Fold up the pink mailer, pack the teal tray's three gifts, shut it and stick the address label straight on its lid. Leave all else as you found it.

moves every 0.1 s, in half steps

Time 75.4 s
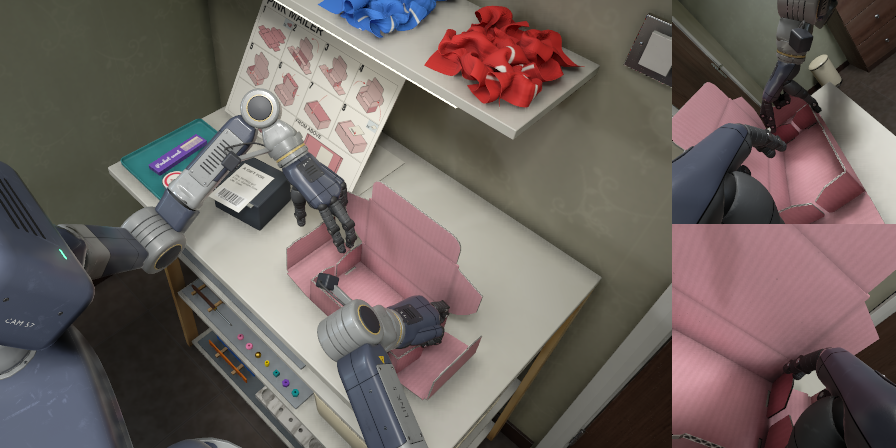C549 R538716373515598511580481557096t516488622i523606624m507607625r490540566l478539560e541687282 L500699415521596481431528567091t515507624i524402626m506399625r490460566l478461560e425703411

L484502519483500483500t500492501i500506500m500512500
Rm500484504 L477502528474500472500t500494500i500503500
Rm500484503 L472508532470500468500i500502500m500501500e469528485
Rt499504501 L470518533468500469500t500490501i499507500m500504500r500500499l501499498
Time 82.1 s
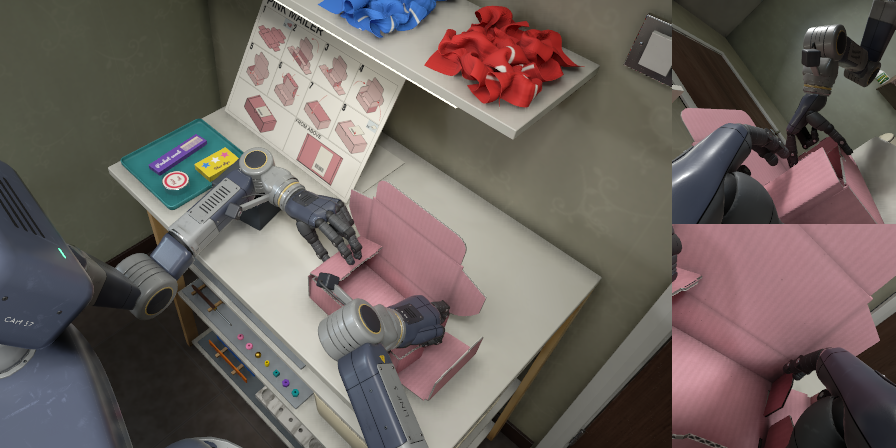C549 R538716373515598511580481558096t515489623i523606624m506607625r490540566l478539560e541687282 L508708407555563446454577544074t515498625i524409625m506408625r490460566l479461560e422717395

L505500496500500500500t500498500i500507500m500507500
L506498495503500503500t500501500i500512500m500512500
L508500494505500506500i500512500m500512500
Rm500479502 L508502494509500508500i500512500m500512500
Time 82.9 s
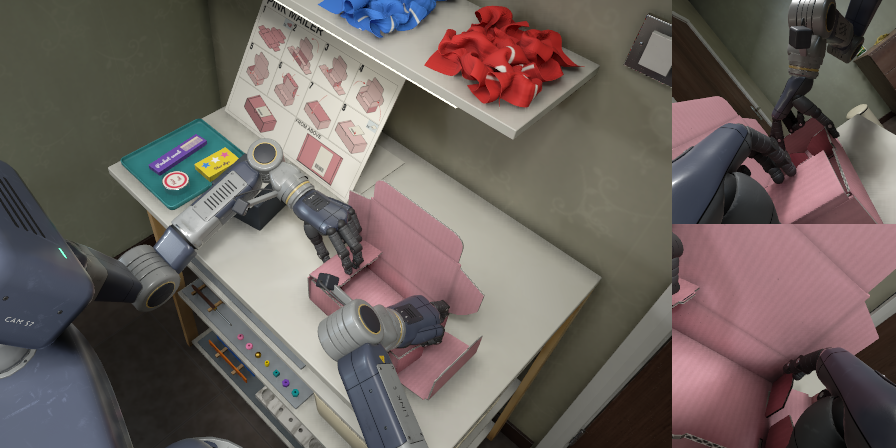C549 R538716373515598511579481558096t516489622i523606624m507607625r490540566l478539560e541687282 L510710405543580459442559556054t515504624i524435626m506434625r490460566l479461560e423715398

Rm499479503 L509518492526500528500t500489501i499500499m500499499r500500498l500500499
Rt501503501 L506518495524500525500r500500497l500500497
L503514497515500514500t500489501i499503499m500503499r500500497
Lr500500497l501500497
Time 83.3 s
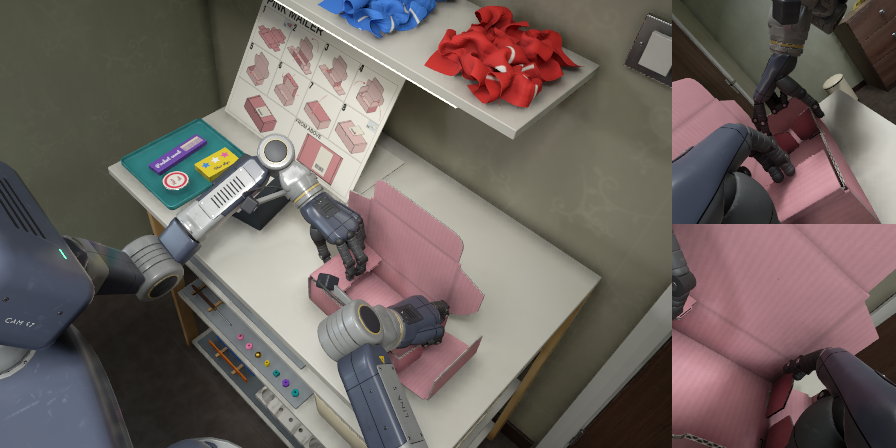C549 R538716373515598511579481558096t516488622i523606624m506607625r490540566l478539560e541687282 L510713405530591471435542563049t515497624i523434625m506432624r490460563l478461557e424712401

Rt501504501 Ll501499498
L503504497m500501500r500499498
Rt500504500 Li500501500
L503506497501500502500t500493500
L502512499508500509500
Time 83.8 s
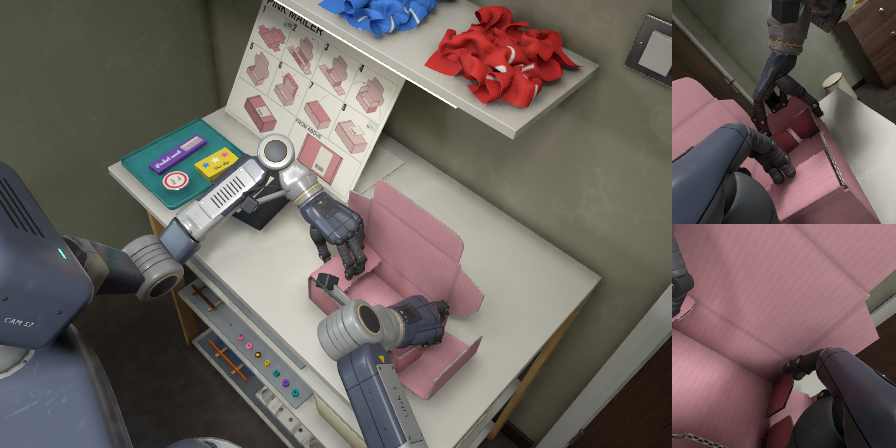C549 R538716373515598511579481558096t516489622i523606624m506607625r490540566l478539560e541687282 L510713405530591471435541563046t515496625i523435625m507434624r490459561l479460555e424712402

L500516500513500515500
L500520500517500517500
L498520501516500515500t501494500i500505499m500505499
Rt500503501 L497516503510500512500t501494500i500506500m500506500r500500499
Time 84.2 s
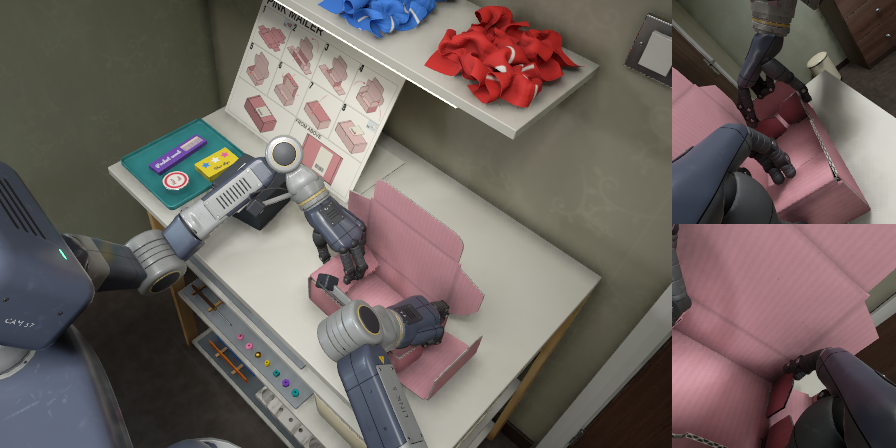C549 R538716373515598511579481558096t516489622i523606624m506607625r490540566l478539560e541687282 L510717406519597482431526567040t515491625i523436625m506434624r490459561l479460555e426710403

Rm500478503 L497514503508500509500t500494500i500506500m500506500
Lt500494499i500507499m499507499
L500504503t500494500i500507499m499507499
R496526495 Lt500494500i499507499m500506499
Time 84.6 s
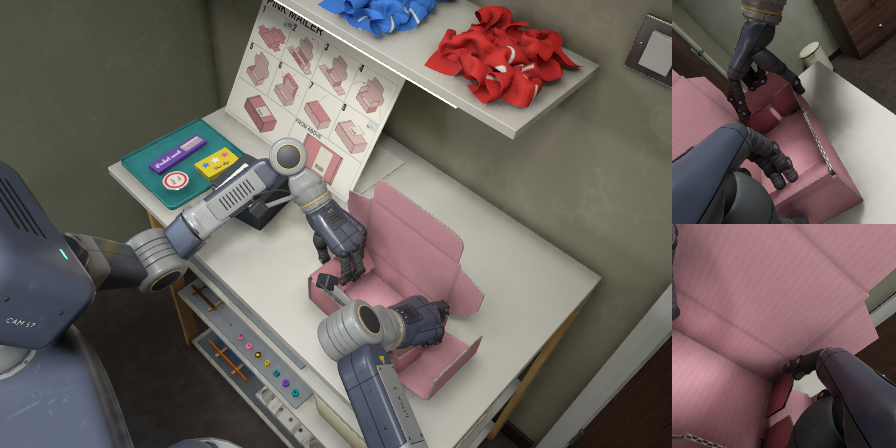C549 R538716373515598511579481558096t516488622i523606624m507607625r490540566l478539560e541687282 L509719406515598485430521568029t515486624i524442625m506441624r490459561l479460555e426710404

Lt500494500i499506499m500505499
Lt500493500i499506499m500505499
Lt500493499
L497502503
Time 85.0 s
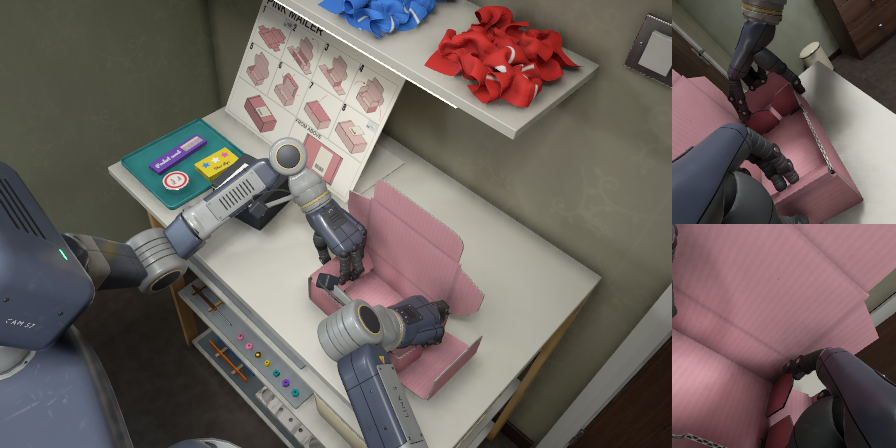C549 R538716373515598511579481558096t516489622i523606624m507607625r490540566l478539560e541687282 L509719406515598485430521568027t515485625i524443626m506442625r490459561l479460555e426710404

Rm499477503 L494504505
L494504508t500493499i499507497m500506497r500499499l500500499
L492504509r500499498l500500498
L491504511
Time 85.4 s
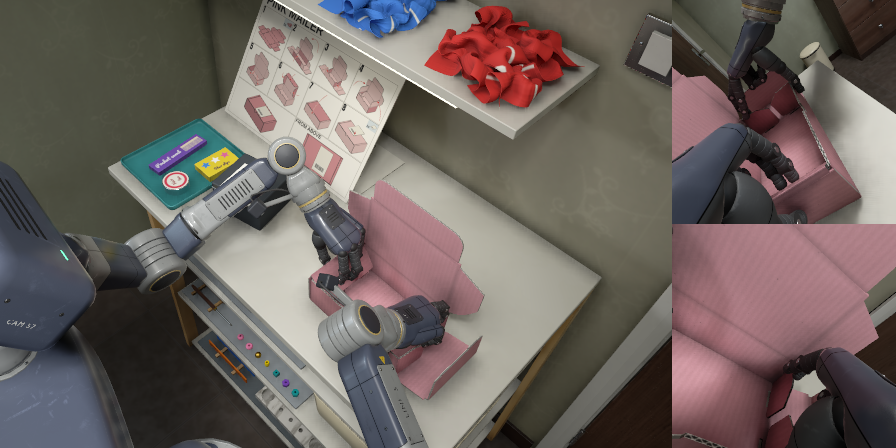C549 R538716373515598512579481558096t516489622i523606624m506607625r490540566l478539560e541687282 L508719407515598485430521568024t515481624i524442626m507441626r490458560l479460554e425710404

L489504509
Lt500498500
Lt500498500i498507498m499506498
Lt500497500
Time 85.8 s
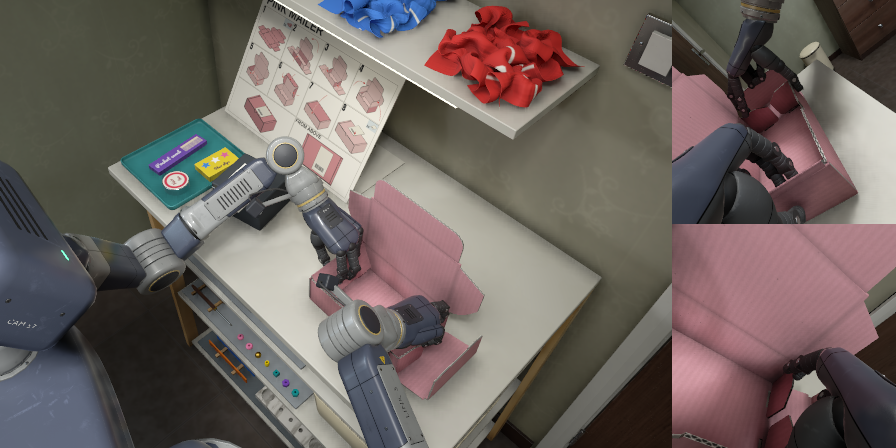C549 R538716373515598512579481558096t516489622i523606624m506607625r490540566l478539560e541687282 L508720408515598485430521568021t515478624i524442626m507441626r490458559l479460553e425710404

Rt499503500 Lt500496499i498508497m499507497r500500499l500499499
Lt500496499i499509497
Lt501495499m500508496r500499498l500499499
Rt498503501m500477503 Lt501491499i498513497m500512496l500499499
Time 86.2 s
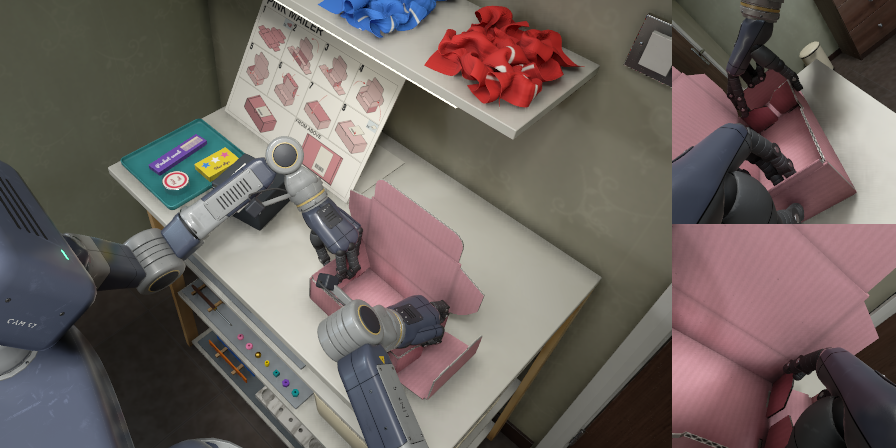C549 R538716373515598512579481558096t516489622i523606624m506607625r490540566l478539560e541687282 L507720408515598485430521568017t515475623i524443626m506442626r490458558l478459553e425710404

hold
Ll500500499
Lr499500499
L497506505504500505500t502486496i497514495m498512494r499500500
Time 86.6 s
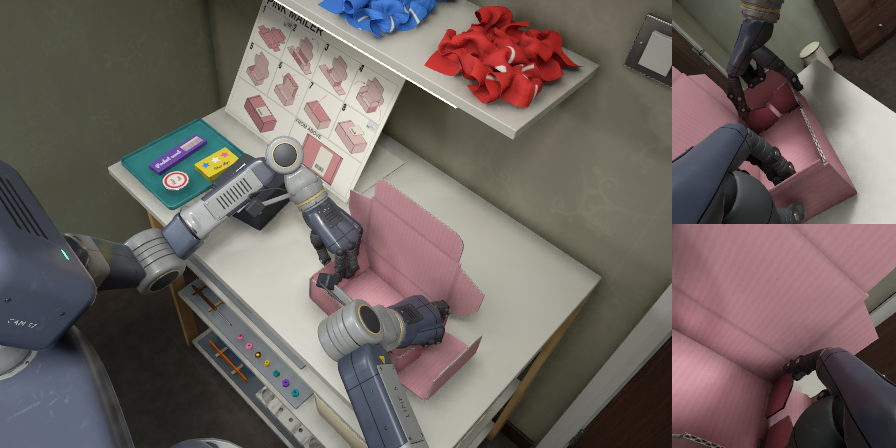C549 R538716373515598512580481558096t516488622i523606624m507606625r490540566l478539560e541687282 L507720408515598485430521568015t515475624i524445627m507444626r490457557l478458551e425710404

L499512508506500508500t502485496m498513494l501500501
L502516509509500511500t502485496i497515494r500500501
L502518506512500511500t501485496i496515494m500514494
Rt498503500m499476503 L501520507t501484495m500513493
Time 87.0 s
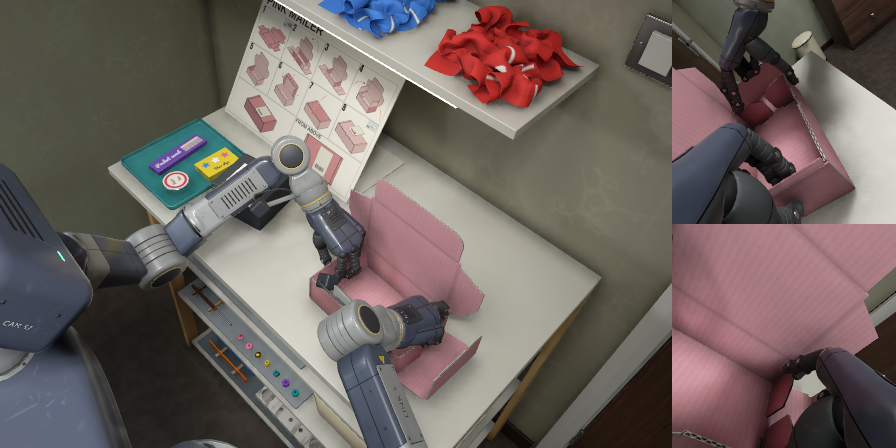C549 R538716373515598511580481558096t516489622i523606624m507607625r490540566l478539560e541687282 L508721408509599492429513569011t516473623i525447626m506446626r490457557l478458552e426708405

Lt501483495i495515494
L498518507501500504500t501482494i496515493m498513493
hold
Rm499475502 L501516507t502481494i497516493m499514493r500500499
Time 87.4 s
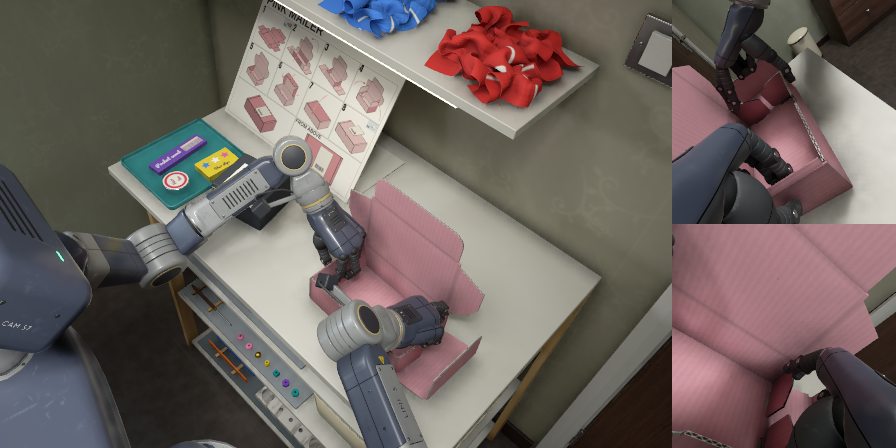C549 R538716373515598511580481558096t515490622i523606624m506607626r490540566l478539560e541687282 L507721408508599493429511570010t515472622i522447626m504446625r490457557l478458552e427708405

Lt503480494i498516493l500500499
L502516509500498500500t503478493i499517492m502514492
L502514509
hold
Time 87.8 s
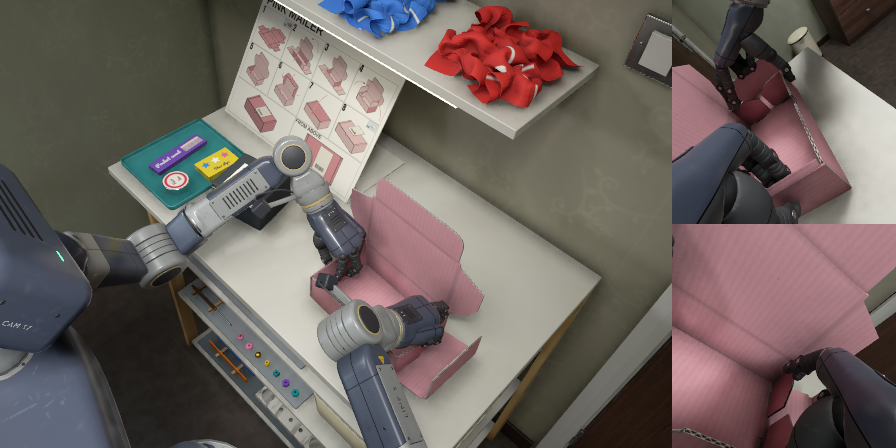C549 R538716373515598511580481558096t516490622i523606624m506607625r490540566l478539560e541687282 L507721408508599493429511570009t513472622i518448625m501447625r490458557l478458551e427708405

hold
L501516504t504485496i503513495m504511495r500499499
L501520502t504489498i504511496m504509496
L500528500t503492499i503509497m504507497
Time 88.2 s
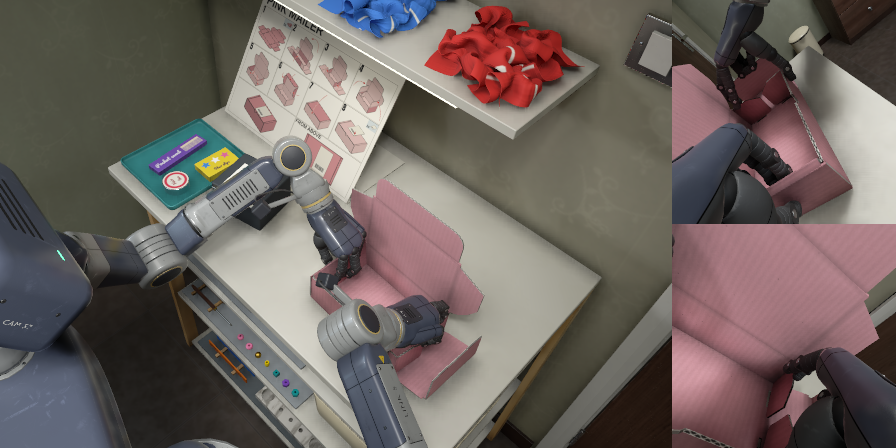C549 R538716373515598511580481558096t515490622i523606624m506606625r490540566l478539560e541687282 L508721409509599493429511569009t515473623i522449625m505447625r490457556l478458551e426708405

L497534500t501495499i501507497
Rm500476502 L493538501t501495499i499506498m500505498
L493538504t501495499i499505498
L491540505t501496500m500504499
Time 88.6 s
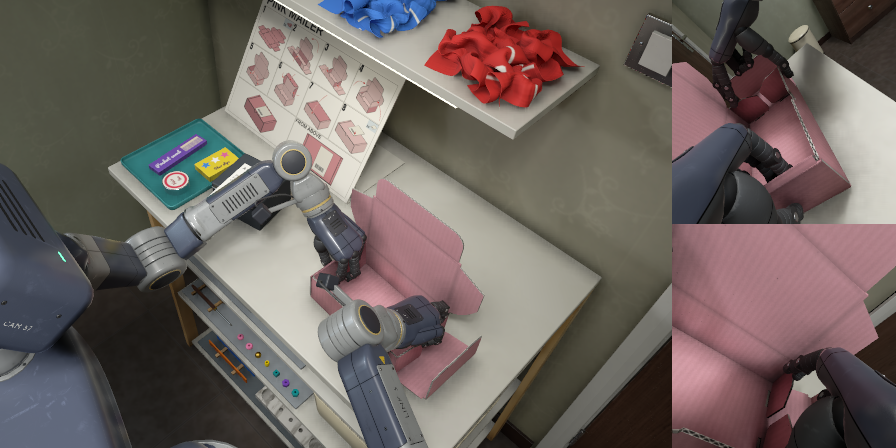C549 R538716373515598511580481558096t516490622i523606624m507606625r490540566l478539560e541687282 L508723408510599494429511570011t515475623i523449625m506449624r490456555l478458551e426709404

L490546506
Rt497503501 L488552508t501496500m500503499
L487556509i499504499
L485560510
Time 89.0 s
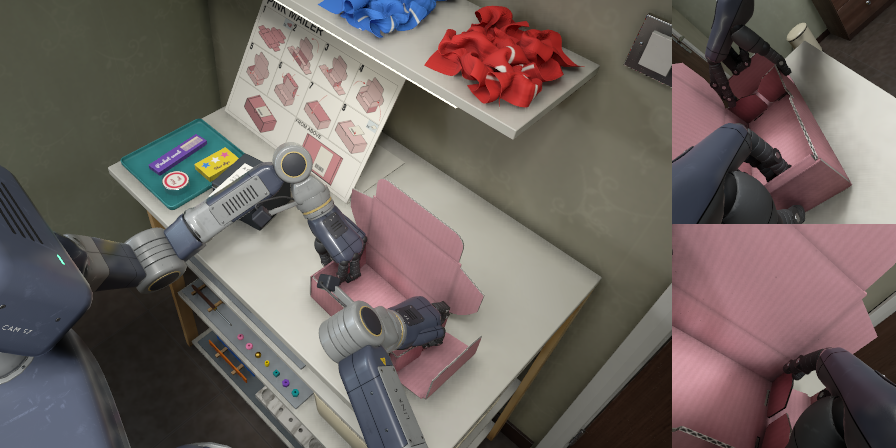C549 R538716372515598512580481558096t514490622i523606624m507607625r490540566l478539560e541687282 L509724408510599496430510571012t515477624i523450625m506449624r490457553l478458551e426709404

R501502507500500500500t498503500 L500504506498500501500
L500502506
R500506503t500503500m499486500
Rt501504501m499491500 L494504500496498498500t501490499i499507498m500507499
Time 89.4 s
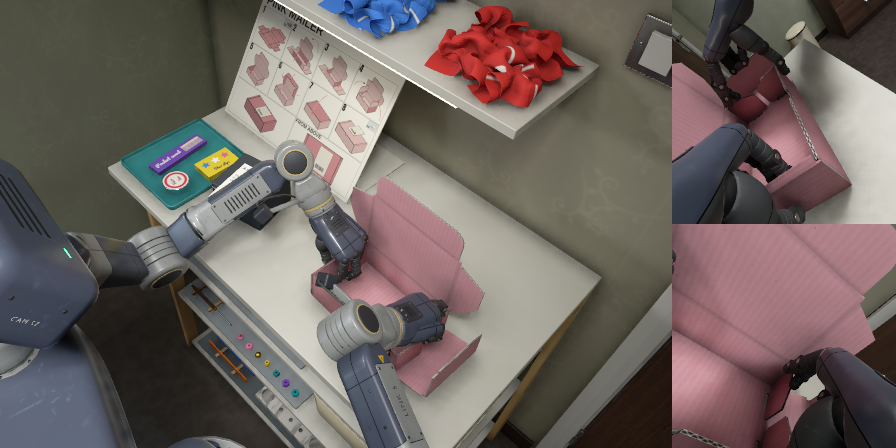C549 R538715374517598513579479558095t513489622i523606624m506592627r490540566l478539560e541687282 L509724409510599497430509571012t515477624i523450625m506449625r490456555l478458551e426709404

Rm499493501 Lt501490498
Rt501503501m500496501
Rm500499501 Lt501491498
Rt501502500m500504500
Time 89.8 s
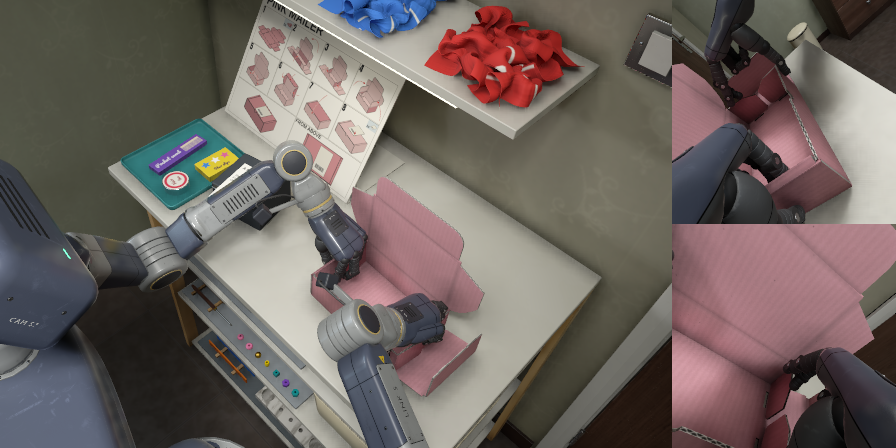C549 R538715374516598513579479558094t514490622i523606624m506592627r490540566l478539560e541687282 L509724409511599496430510571010t515477624i524452625m507451626r490456555l478458551e426709404

Rm500507500
Rt501502500
Rm501509500
Rt502500500m501510499
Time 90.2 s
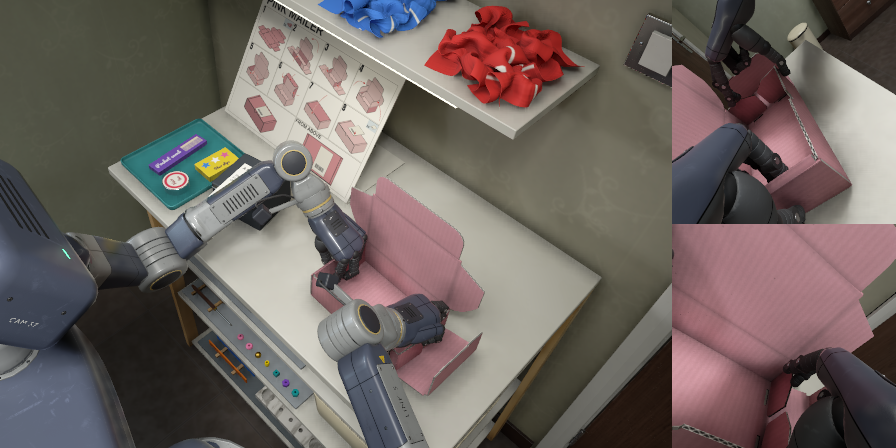C549 R538715374516598512579480558096t515492622i523606624m506599627r490540566l478539560e541687282 L509724409511599496430510571010t515477624i524452625m507452626r490456555l478458551e426709404

Rt501500501m501510499
Rt501501501m501508499
Rt500500501m500506499
R499502498498500501500t500498500
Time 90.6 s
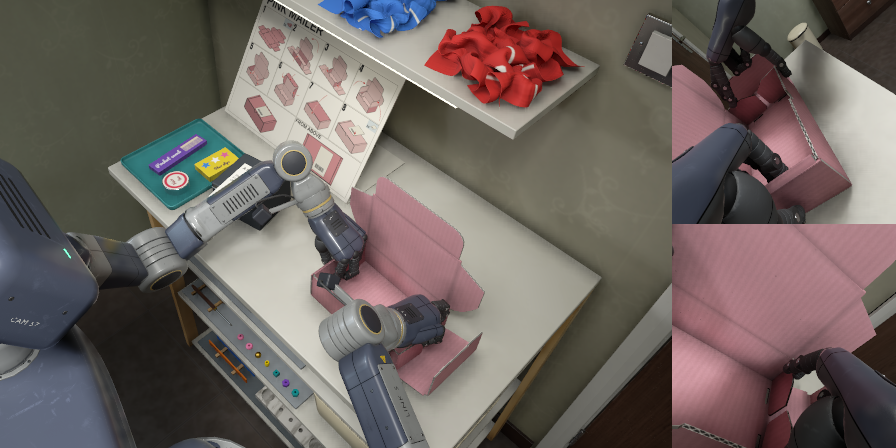C549 R538716373515598512579481558096t516491623i523606624m507609625r490540566l478539560e541687282 L509724409511599496430510571010t515477624i524452625m507452626r490456555l478458551e426709404

hold
Rt499497500
Rm500499500
Rm500498500
Lt502491499i499503499m499505497
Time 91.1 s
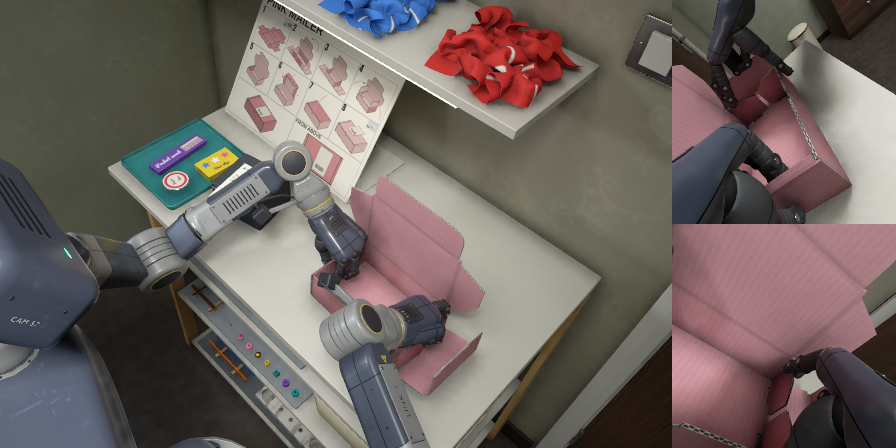C549 R538716373515598511579481558096t515487623i523606624m507609625r490540566l478539560e541687282 L509724409511599496430510571010t515477624i524452625m507452625r490456555l478458551e426709404

Rm500497501 Lt503483496i498506497m498508495r500501502
L497506503495500504500t504473492i496511495m498512492l501500501
Rm499497501 L497506505493500504500t504467489i495514494m498514491
R498502501m499497501 L497508508493498504500r500501501l501500500
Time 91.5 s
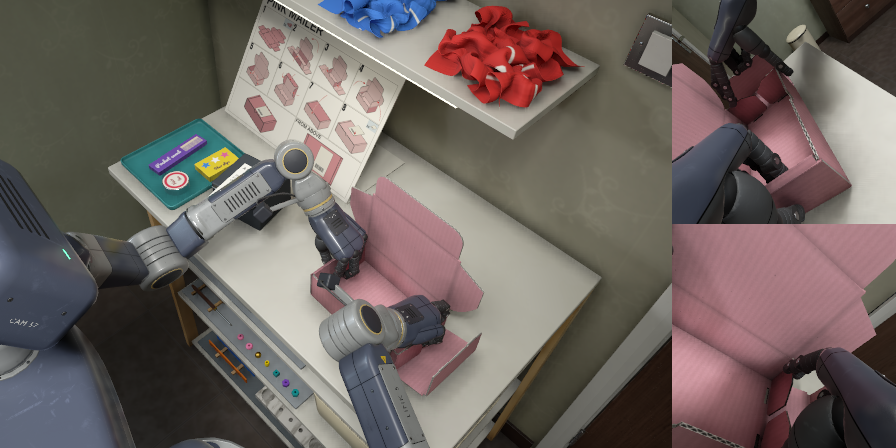C549 R538716373515598512579481558096t515487623i523606624m507608625r490540566l478539560e541687282 L508724409509599494430511571007t515476624i523454624m506453624r490456555l478458552e426709404

Rm499497500 L497508508493498504500t505466488m498516491l500500499
Rm499497500 Li496511495
Rm499497500 Lt505466488m497514491r499500501
hold
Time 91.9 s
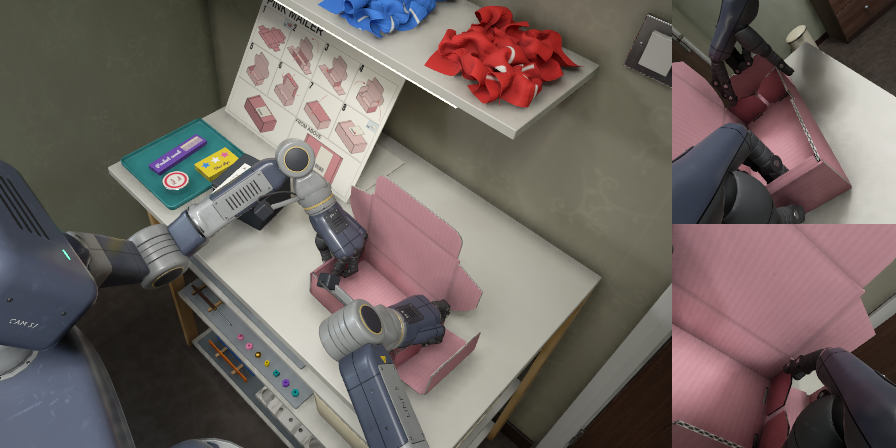C549 R538716373515598512579481558096t515487623i523606624m506607625r490540566l478539560e541687282 L508724410508599494430510571006t515476624i525456624m506455625r490456555l478458551e427708405

Li495509496
Rm500497501
Rt500501500
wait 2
L497506500t505469490i495507497m498512492
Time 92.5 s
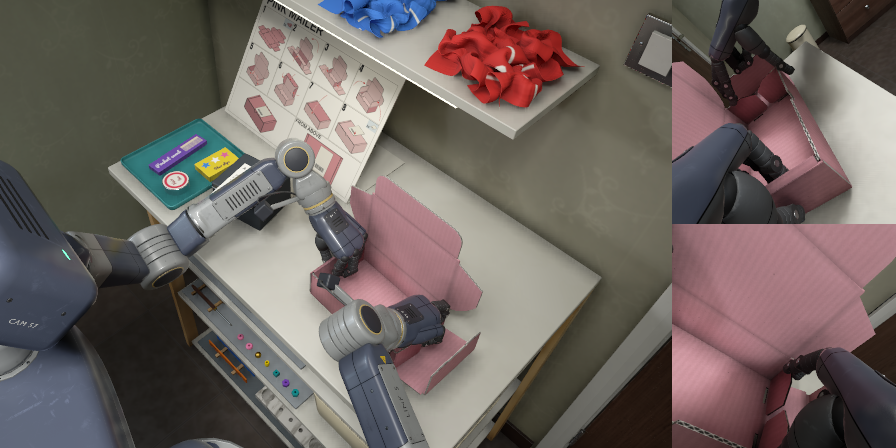C549 R538716373515598512579481558096t515486622i523606624m507607625r490540566l478539560e541687282 L508724410508599494430510571006t515476624i524456624m507455625r490456555l478458551e427708405

Rt501503501 Lt505474493i496505498m498510494
Rm499496501 L497512500t505478494i498504499m498509495
Rt501503501 L496518501t504481495i501502499m499508495
L494524502t504483496m499507496
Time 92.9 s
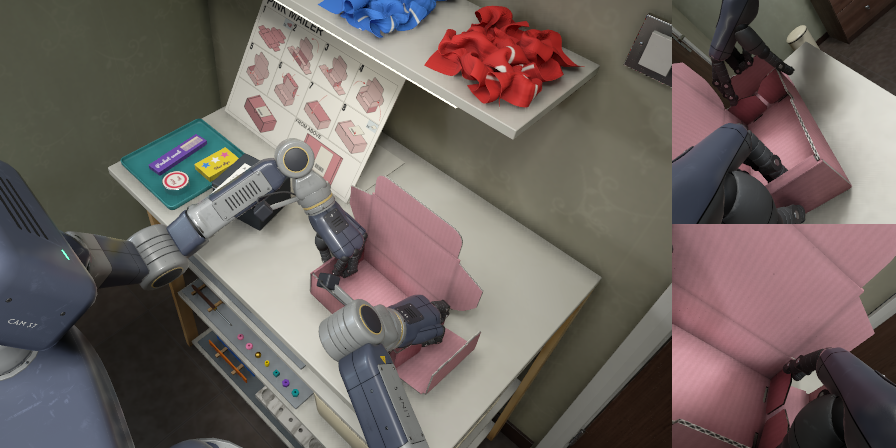C549 R538716373515598512579481558096t515487622i523606624m506606625r490540566l478539560e541687282 L508724410509599494430511571007t515477624i523455624m506454625r490456555l478458551e426708405

L493532504t501485497i498505498m499505497
L493536504t501486497i498504498
Rm500498501 L491542505i499503499m498504498
Rt500502500 L491546505t501487498
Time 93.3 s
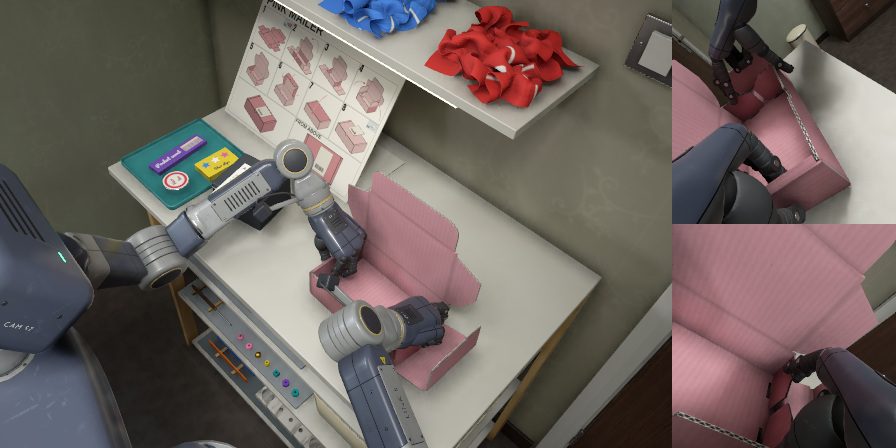C549 R538716373515598511579481558096t516487622i523606624m506604626r490540566l478539560e541687282 L508724410510599495430510571005t515476624i522457623m506456624r490457553l478458551e426708405

Rt500501500m501502500 L491550505m499502499
Rt499498499m500502499 L491552505t500488498
Rt499499499m500502499 L490550503
Rt499498499 L491548502t500489498i499501500
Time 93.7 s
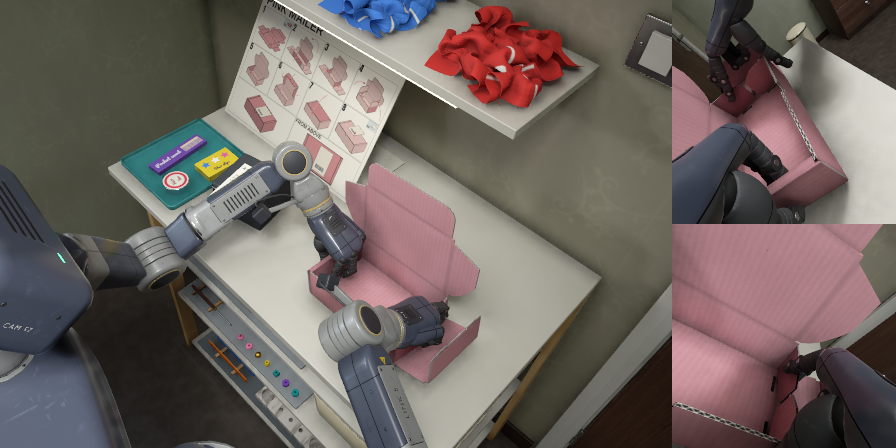C549 R538716373515598511579482558096t515484620i523606624m506606625r490540566l478539560e541687282 L508725411510599496430510571005t515476624i523456623m506456624r489457552l478458551e426709404

hold
Rt499501500 L491546502
hold
Rt499498500
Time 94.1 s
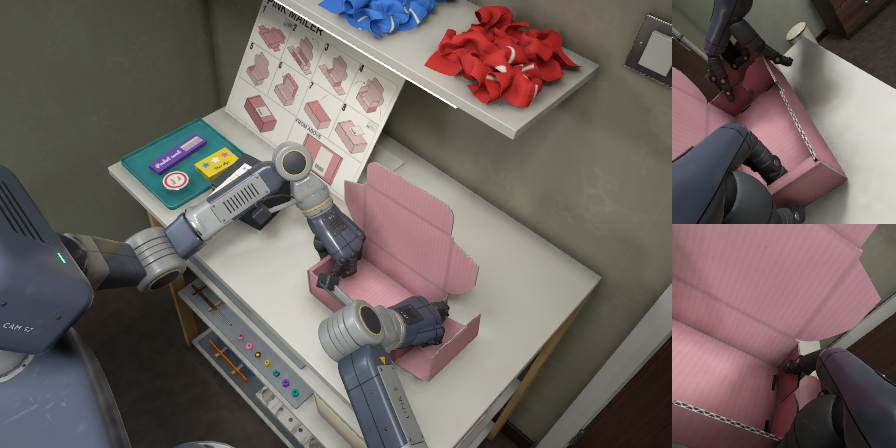C549 R538716373515598511579481558096t514482620i523606624m506606625r490540566l478539560e541687282 L508726411510599496430510571005t515476624i522456623m506456624r490457552l478458551e426709404

Rt499502501
L493544501
Rt500502500 L494534500491500505500t500491498
L496524498m500501500r500500505l501500501
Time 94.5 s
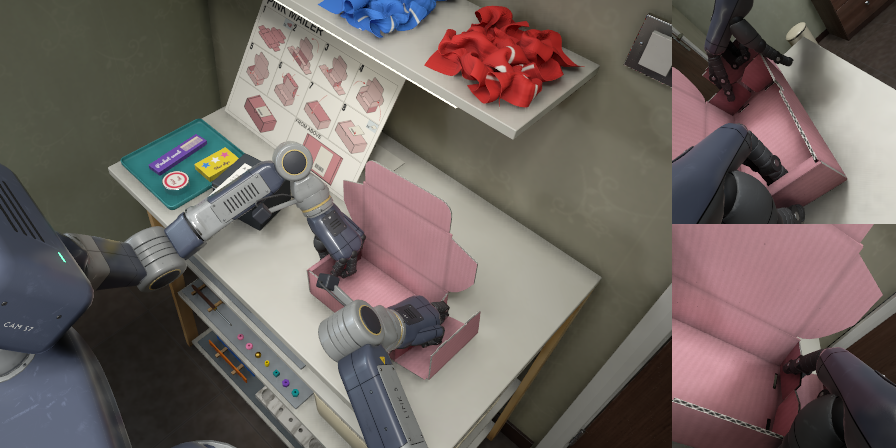C549 R538716373515598511579481558096t514482619i523606624m506606625r490540566l478539560e541687282 L508726411509599495430510571005t515476624i522456623m506456624r490457551l478458551e426709404

L497514497t501492499r500500506
Rt500498500 L499504498491502502500i501500500
Rt501501501 L499498496l501501501
Rt501499500 L499492496r500501503
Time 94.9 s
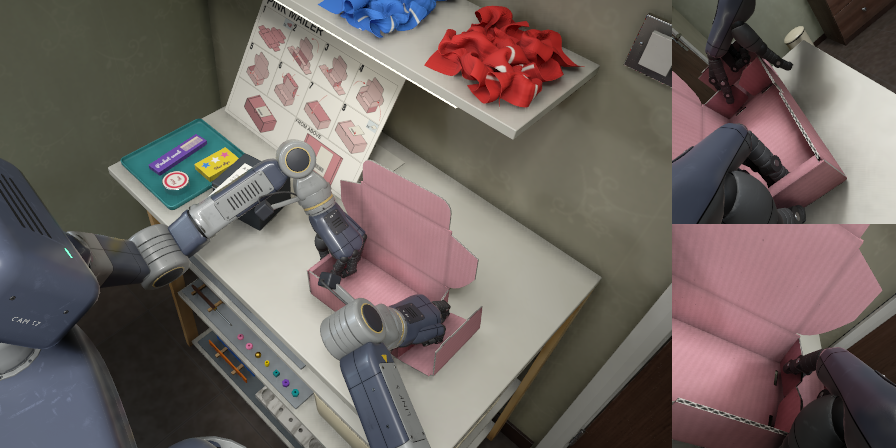C549 R538716374515598511579482558096t514483620i524606624m506606625r490540566l478539560e541687282 L508725411507599492431510571006t515477625i523456623m506456625r490457556l478459552e427708405

Rt501504502 Lt500491498
Rt501505503 L499496496
hold
hold
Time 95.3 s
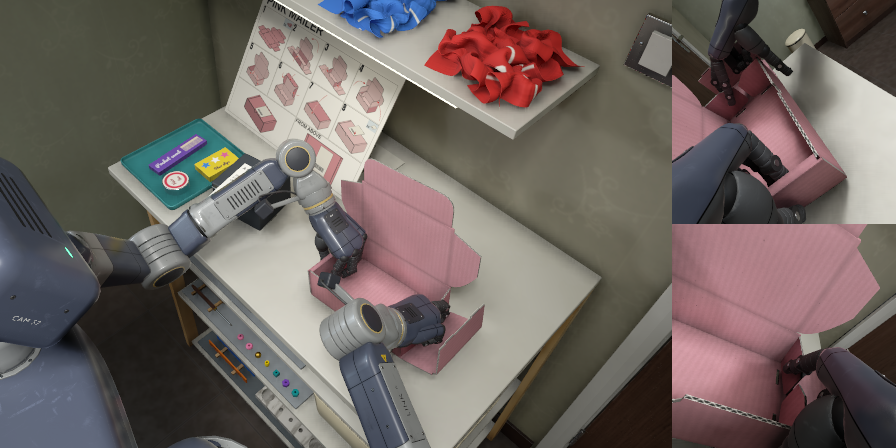C549 R538716374515598511579482558096t515488623i524606624m506606625r490540566l478539560e541687282 L508725410508599491431511571006t516477625i523456624m506456625r490457557l478459552e427708405

hold
hold
L499498498
hold
L497498497
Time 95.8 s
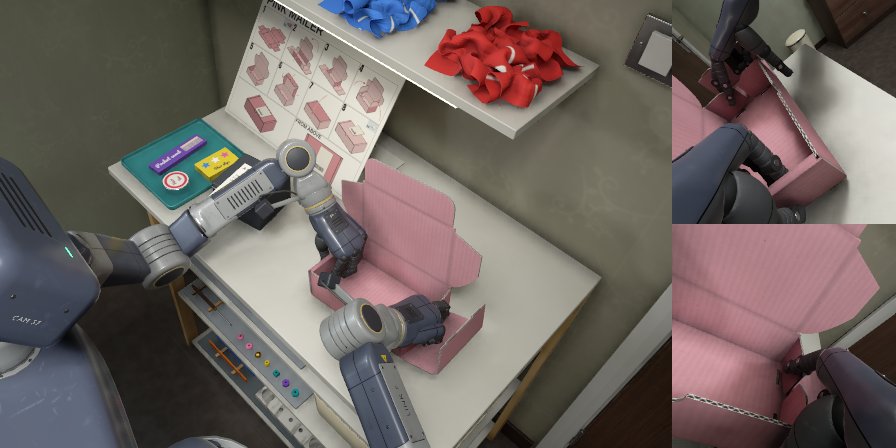C549 R538716374515598511580482558096t515488623i524606624m506606625r490540566l478539560e541687282 L508725410508599491431512571006t516477625i523456624m506456625r490457557l478459552e427708405

hold
Li499502499r500501501l500500501
hold
L500500500500498500500t499496500i499501500r500500501
L500498497501496502500t500499500i500499500m500499500r500499500l500500499
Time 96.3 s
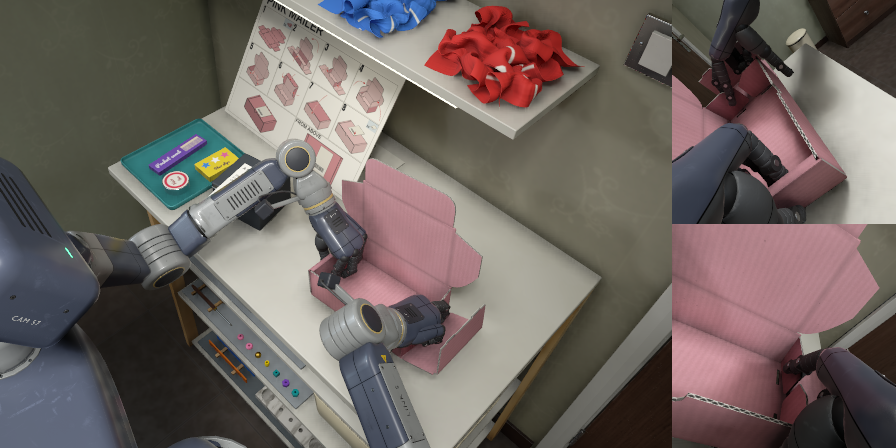C549 R538716374515598511580482558096t515488623i524606624m506606625r490540566l478539560e541687282 L508724410507599492430511570006t516477625i523456624m506456625r490457558l478459553e427708405

L502496496503494503500t500501500i501498501m500498500
L502496496503492503500t500502499i501497501m500497500
L502496496504490502500t500504499i501496501m500496500
L500496494504490502500t500505500i501489501m500488501r500501501l501500502
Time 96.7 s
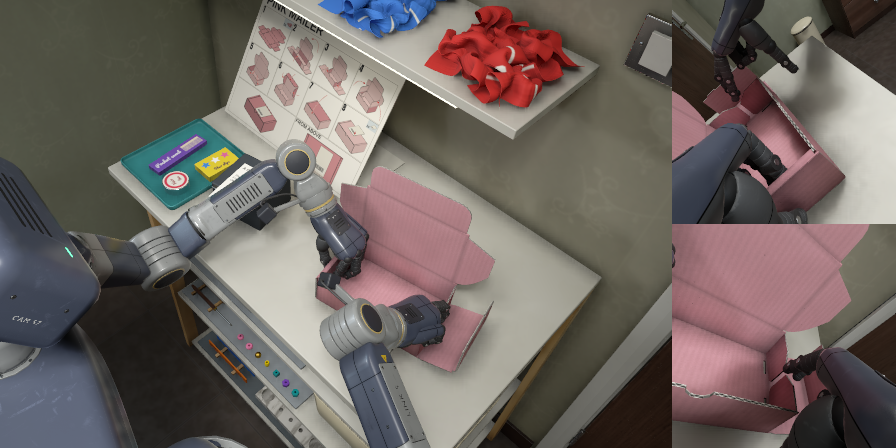C549 R538716374515598511580482558096t515488623i523606624m506606625r490540566l478539560e541687282 L509724409505600495425508566013t516481624i523454624m506452624r490457558l478460552e427709404

L499496496503494503500i501482501m500485500r500503504l501502503
Lt499499500i501485501m500484501r500502504l501501505
Lt499495500i500488500
L499500498t500492500i499494500r500500502l500500503
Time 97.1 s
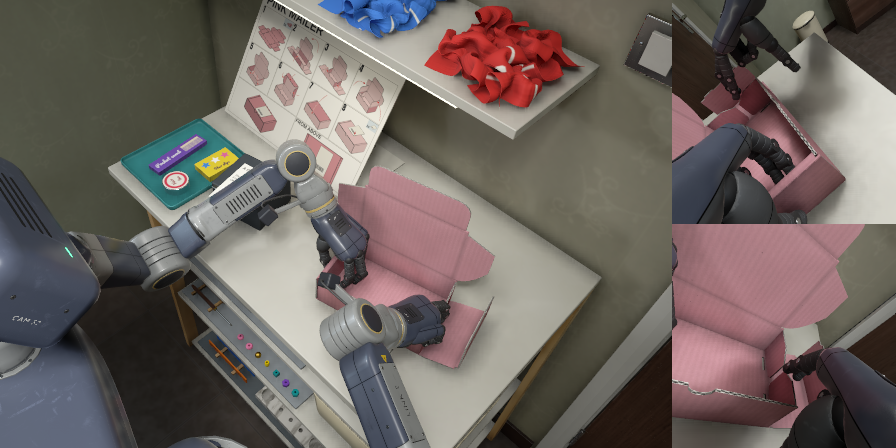C549 R538716374515598511580482558096t515488623i523606624m506606625r490540566l478539560e541687282 L509723409504600496424506565030t515481625i524436626m506434626r490459562l478461557e427709404

Lt500492500m500498500r500500502
R497494497 L498498501500498500500t500491500i500505500m500506500r500501504l501500502
R497484497 L497494505500494500500t500498500i500505500m500506500
R496472495 L493490511501488502500i500505500m500506500
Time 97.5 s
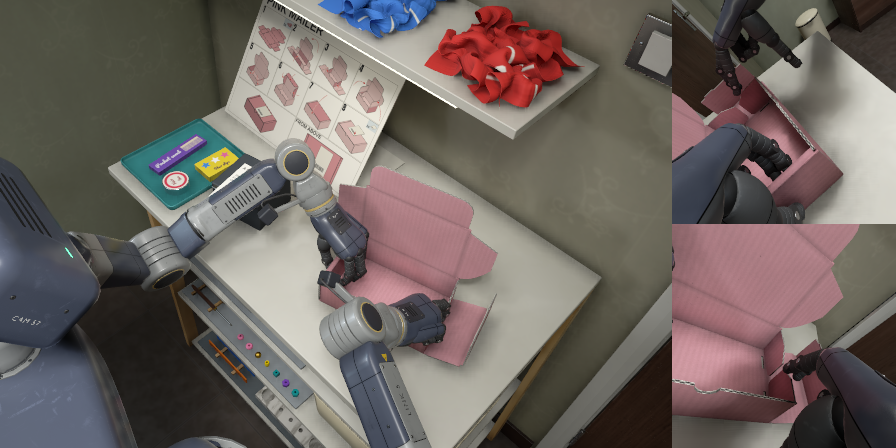C549 R538714373515598511580482558096t515488623i523606624m506606625r490540566l478539560e542687282 L509723410504600496422506562021t515475625i524438625m506439626r490460566l479461559e427709404

R495462494 L492488515501482502500i500506500m500506500
R495456494e509476508 L492490515503482500500m500506500
R496454495 L493494511503486500500i500506500m500506500
R496460495 L495496507501492502500i500506500m500506500
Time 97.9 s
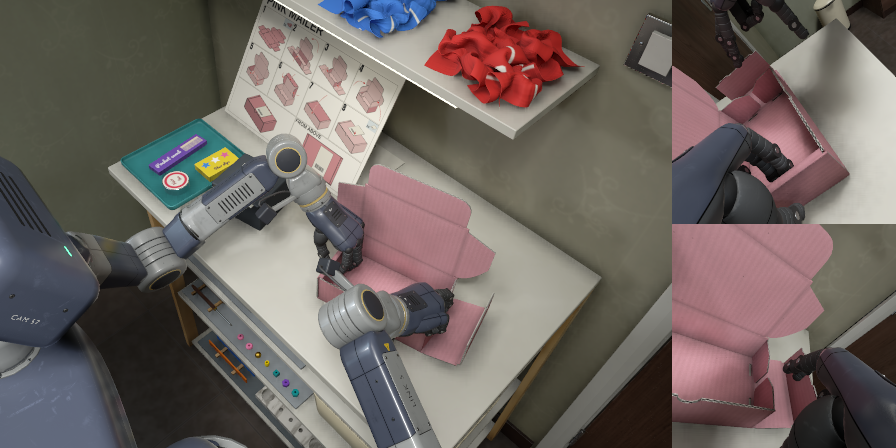C549 R538706372515598511580482558096t515488623i523606624m506606625r490540566l478539560e543682283 L507721413504600498415504553015t515475625i524444626m506445626r490460566l479461559e425709404

R495470497 Li500506500
R496480498 Lt500493499i499503499m500503498
Lt500487498i499504498m500504497r500500497l500500498
Lt501484497i498505498m499506497l500500497
